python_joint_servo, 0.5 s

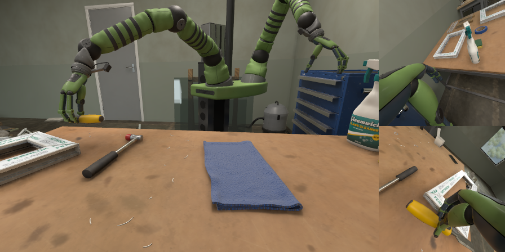R joints 58 47 -48 60 68 42 -71, 219 -1012 93, -13 -2 -99, 64 -77 -7, 22, tips 15 26 147, 24 62 144, 6 64 145. L joints -44 35 -12 107 -63 32 82, 596 -44 229, 0 0 -100, -100 0 0, 118, tips 15 27 141, 23 -110 144, 6 -110 144. Torso joints 446. Camera 1003 -1088 261, -78 55 -29, 58 81 -2
right.servo_j([1.011, 0.823, -0.834, 1.055, 1.186, 0.730, -1.241])
right.gripper.move(0.022)
right.move_thumb(0.015, 0.026, 0.147)
right.move_index(0.024, 0.062, 0.144)
right.move_middle(0.006, 0.064, 0.145)
left.servo_j([-0.769, 0.608, -0.212, 1.870, -1.102, 0.555, 1.432])
left.gripper.move(0.118)
left.move_thumb(0.015, 0.027, 0.141)
left.move_index(0.023, -0.110, 0.144)
left.move_middle(0.006, -0.110, 0.144)
torso.move(0.446)

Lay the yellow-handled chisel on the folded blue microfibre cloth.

right.servo_j([0.862, 0.723, -0.814, 1.190, 1.155, 0.753, -1.433])
right.gripper.move(0.008)
right.move_thumb(0.019, 0.059, 0.143)
right.move_index(0.021, 0.041, 0.135)
right.move_middle(0.005, 0.050, 0.139)
left.servo_j([-0.770, 0.610, -0.214, 1.871, -1.105, 0.551, 1.437])
torso.move(0.448)
